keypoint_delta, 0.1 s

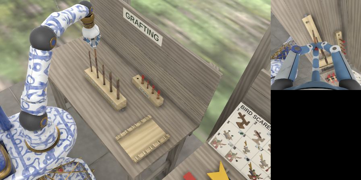R -186 963 1086, 8 99 11, 97 -5 -25, 4, tips 0 -9 146, 10 4 146, -9 5 146. Base. Camera 2067, 3 78 63, 100 -4 0

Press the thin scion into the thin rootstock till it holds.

R500494500495501502505500499t500517490i478488484m522488484 B500500500
